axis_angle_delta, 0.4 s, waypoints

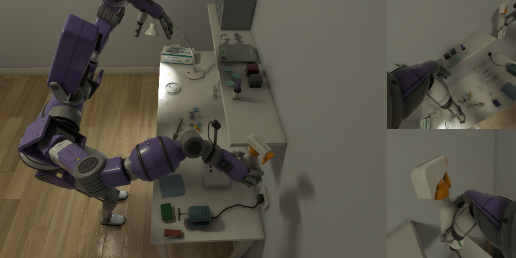R 748 -342 485, 68 39 -62, 50 -87 0, 71, tips 15 4 124, 22 89 125, 4 92 125, -13 88 122. L 430 108 667, -5 0 -100, -100 0 5, 96, tips 15 12 123, 21 -106 124, 4 -106 125, -13 -107 122. Camera 525 -739 1194, 5 61 -79, 100 -5 3

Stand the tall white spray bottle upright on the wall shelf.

right position: 0.5 4.5 8.9; rotation: -0.03 -0.02 1.00 3.3; gripper: 5.6; thumb: 0.3 4.4 -0.8; index: -0.1 -2.6 -0.3; middle: 0.1 -1.3 -0.1; ring: 0.1 -0.7 0.0
left position: 0.0 0.0 0.0
